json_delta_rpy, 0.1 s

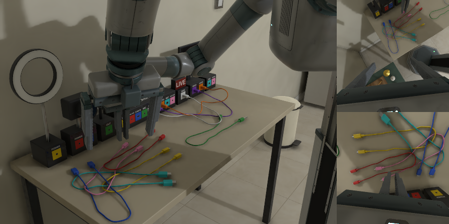R 569 -237 843, 3 -6 -100, 85 53 0, 15. L 506 188 1072, 15 -31 -94, -89 -45 0, 128. Base. Camera 397 848 1425, 1 -91 -41, -100 -1 0

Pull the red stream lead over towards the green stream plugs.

{"right": {"position": {"x": 10.4, "y": 18.3, "z": -3.8}, "rotation": {"roll": -0.3, "pitch": -0.5, "yaw": 2.8}}, "left": {"position": {"x": 0.1, "y": 0.4, "z": -0.1}}}
